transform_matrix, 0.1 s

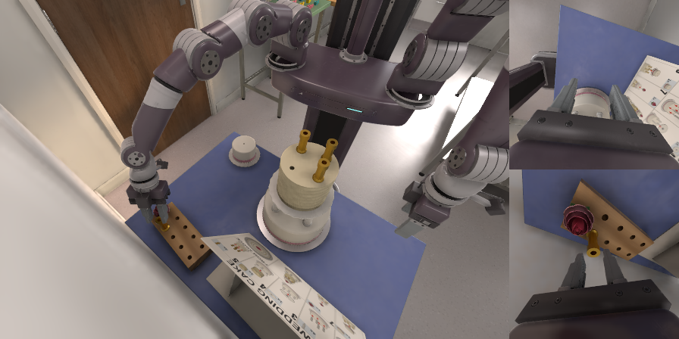R 632 -326 123, 29 15 -94, -47 88 0, 34. L 384 279 249, 1 0 -100, 100 -10 1, 60. Base. Camera 760 67 765, -53 -28 -80, -47 88 0
right matrix: -0.833 -0.469 0.293 0.632 -0.444 0.883 0.151 -0.326 -0.330 -0.004 -0.944 0.123; gripper: 0.034
left matrix: 0.097 0.995 0.011 0.384 0.995 -0.097 0.004 0.279 0.005 0.010 -1.000 0.249; gripper: 0.060
base: 0.000 0.000 0.000

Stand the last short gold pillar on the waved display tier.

right matrix: -0.832 -0.469 0.296 0.632 -0.446 0.883 0.145 -0.325 -0.329 -0.011 -0.944 0.106
left matrix: 0.097 0.995 0.010 0.384 0.995 -0.097 0.004 0.279 0.005 0.010 -1.000 0.249
